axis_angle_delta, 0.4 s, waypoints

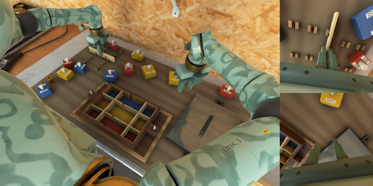R 584 -181 128, 5 8 -100, 80 -60 -1, 36. L 651 322 43, 0 -1 -100, 100 0 0, 5. Base. Camera 114 -270 639, 53 34 -78, 54 -84 0

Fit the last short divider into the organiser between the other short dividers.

right position: 8.7 5.6 -1.9; rotation: 0.11 -0.16 -0.98 19.7
left position: -0.2 -0.2 3.5; rotation: 0.89 0.17 0.42 0.1; gripper: 0.0
base: 0.0 0.0 0.0
